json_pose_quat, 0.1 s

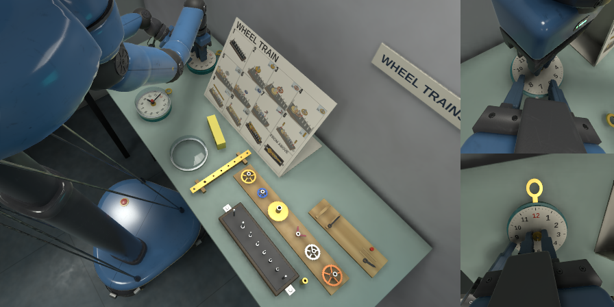R 633 -123 39, 0 0 -100, -49 -87 0, 19. L 624 -76 42, 13 -74 -66, -99 -17 0, 50. Base. Camera -204 -584 955, 44 18 -88, 36 -93 -1
{"right": {"position": [0.633, -0.123, 0.039], "rotation": [0.002, 0.967, -0.253, 0.000], "gripper": 0.019}, "left": {"position": [0.624, -0.076, 0.042], "rotation": [0.265, 0.697, -0.587, 0.317], "gripper": 0.050}, "base": [0.000, 0.000, 0.000]}

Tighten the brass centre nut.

{"right": {"position": [0.635, -0.123, 0.038], "rotation": [0.001, 0.967, -0.255, -0.001], "gripper": 0.000}, "left": {"position": [0.623, -0.076, 0.035], "rotation": [0.263, 0.699, -0.588, 0.312]}}
